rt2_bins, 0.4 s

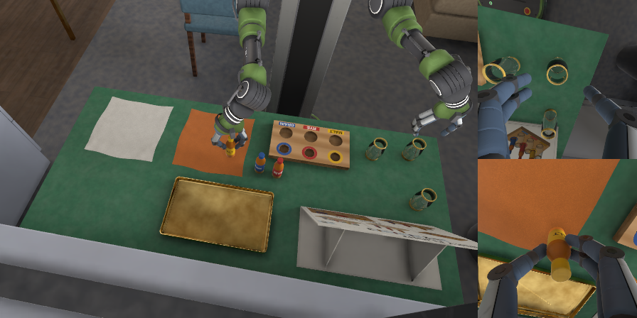R 496 -215 88, -1 2 -100, -43 90 3, 22, tips 0 -20 144, 12 19 146, -12 19 146. L 370 412 153, 0 -1 -100, -9 100 -1, 74, tips 0 46 146, 12 -44 147, -12 -44 147. Base. Camera 1058 -109 979, -50 -7 -86, -17 99 2

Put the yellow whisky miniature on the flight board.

0 111 201 130 128 128 153 240 128 128 128 128 128 128 128 128 128 128 128 128 128 128 128 105 128 128 128 128 128 128 128 128 128 128 128 128
